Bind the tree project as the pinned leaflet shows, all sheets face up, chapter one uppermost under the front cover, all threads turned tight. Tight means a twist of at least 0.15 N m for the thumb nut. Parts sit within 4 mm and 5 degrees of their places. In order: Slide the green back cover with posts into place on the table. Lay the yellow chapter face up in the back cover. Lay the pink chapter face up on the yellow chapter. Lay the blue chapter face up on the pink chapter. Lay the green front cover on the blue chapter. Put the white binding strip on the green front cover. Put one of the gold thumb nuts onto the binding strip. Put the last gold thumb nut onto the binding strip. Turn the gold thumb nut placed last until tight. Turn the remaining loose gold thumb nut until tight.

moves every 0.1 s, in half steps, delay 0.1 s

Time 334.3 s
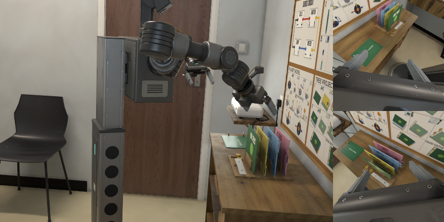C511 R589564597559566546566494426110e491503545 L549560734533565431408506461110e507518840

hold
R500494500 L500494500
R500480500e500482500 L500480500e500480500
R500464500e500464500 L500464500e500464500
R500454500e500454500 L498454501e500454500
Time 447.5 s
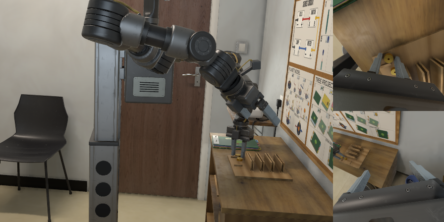C511 R568554515568566531546494411110e459492489 L584628653500600500578500438035e575530706

hold
hold
hold
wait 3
L500476500
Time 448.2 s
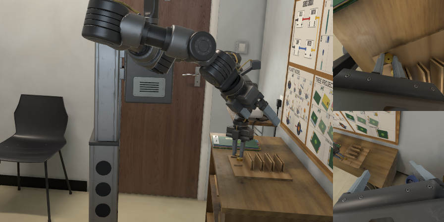C511 R568554515568566531546494411110e459492489 L584628653500600500578500438023e575530706

L500452503
L498440514
L494444532500496500500
L486462562498474501500
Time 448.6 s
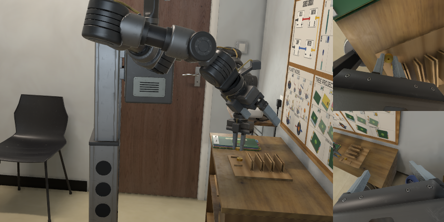C511 R568554515568566531546494411110e459492489 L584619655501600500578500438023e576525708

L482484590498448501500e491476586
L478498602498422501500e484480593
L478498605500406500500e478486595
L477498604500398500500
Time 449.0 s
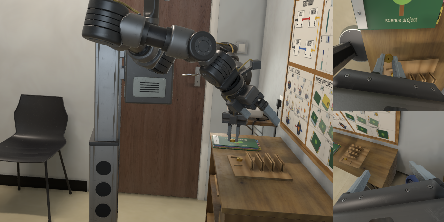C511 R568554515568567531546494411110e459493489 L580615672501600499597499474023e574520724

L477500604500394503500
L478502602500392503500
L478508605501394502500
L476512606500394500500e444510593
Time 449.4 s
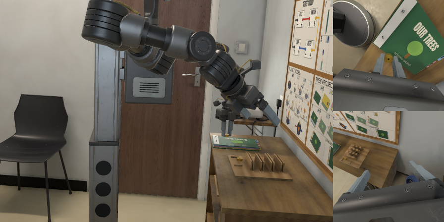C511 R568554515568566531546494411110e459493489 L576616693500600499589500546023e567522745

L479512600500396500500e442504587
L481512586500406500500
L485510568500422500500
L490508544500442500500
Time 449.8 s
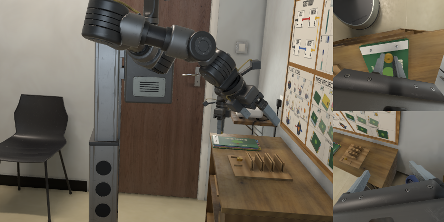C511 R568554515568566531546494411110e459492489 L572618712501600500540500592023e555523763

L494504526500464500500
L498502511501482502500
L499500506
hold
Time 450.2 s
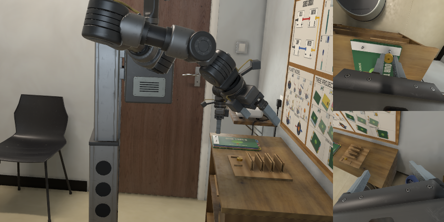C511 R568554515568566531546494411110e459492489 L571619717500600500517500599023e550525768

hold
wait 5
L497500500499500498500
L496504501
L491506501
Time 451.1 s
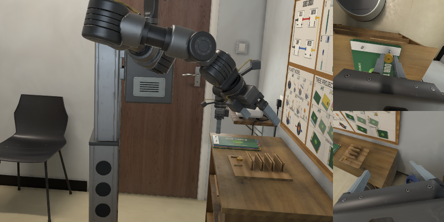C511 R568554515568566531546494411110e459492489 L571619717500600500517500598023e550525769

L491508501
L491508501
L493508500
L496508501
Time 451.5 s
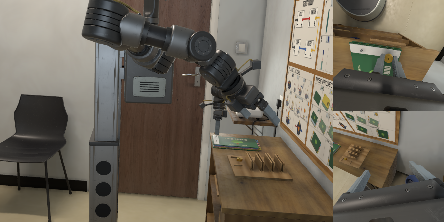C511 R568554515568566531546494411110e459492489 L569620718501600500517500599023e549526769

L497510500
L498510501
L498510501
L500512500
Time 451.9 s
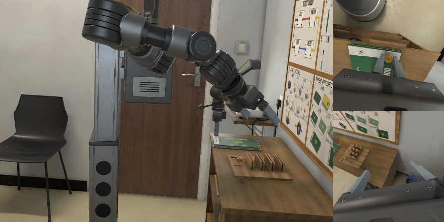C511 R568554515568566531546494411110e459492489 L568622718500600500517500599023e549527769

L500512500
L500508500
L500500500
hold
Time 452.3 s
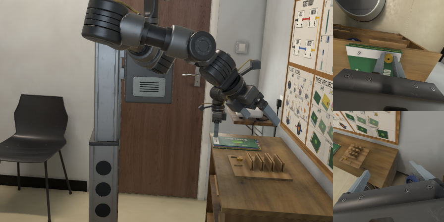C511 R568554515568566531546494411110e459492489 L568624718501600500517500599022e549528769

hold
hold
hold
hold
L500500500500546500500
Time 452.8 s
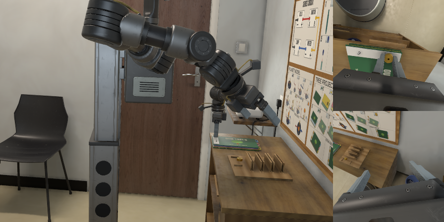C511 R568554515568566531546494411110e459492489 L568624718501600500517500599022e549528769

L500500500500592500500
L500500500500618500500
L500500500500620500500e506486495
L500500500500618500500
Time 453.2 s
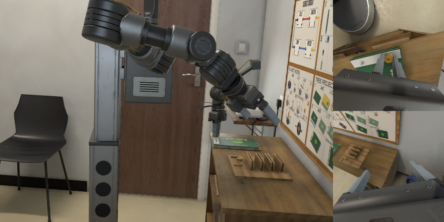C511 R568554515568566531546494411110e459492489 L568624718500600499563500578022e549528769

L500500500501618502500
L500500500501618502500
L498500501500618500500e505490496
L498500501498618501500
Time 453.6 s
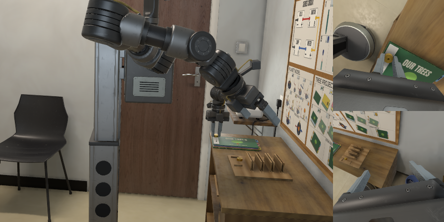C511 R568554515568566531546494411110e459492489 L568624718499600500600501506022e551526768

L498500501498618501500e507486492
L498500501500618500500
L500500500500620500500
L500500500498620501500
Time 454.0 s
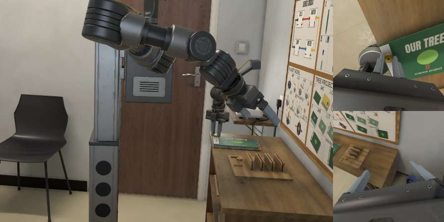C511 R568554515568566531546494411110e459492489 L568624718499600500572501431022e552523767

L500500500498620501500e507488492
L500500500500620500500
L500500500500618500500
L500500500500618500500
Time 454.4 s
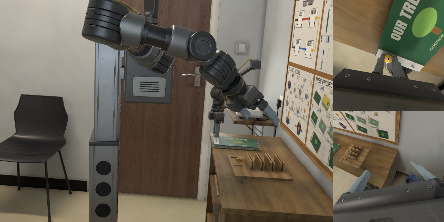C511 R568554515568566531546494411110e459492489 L568624718499600501497501400022e553521766

L500500500500620500500e506486495
L500500500500620500500
L500500500500620500500
L500500500500618500500e496504505
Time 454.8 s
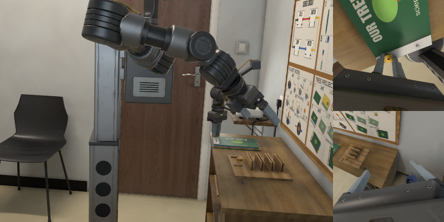C511 R568554515568566531546494411110e459493489 L568624718500600501424500435022e554519765

L500500500498618501500
L500500500498618501500
L500500500498620501500
L500500500500618500500
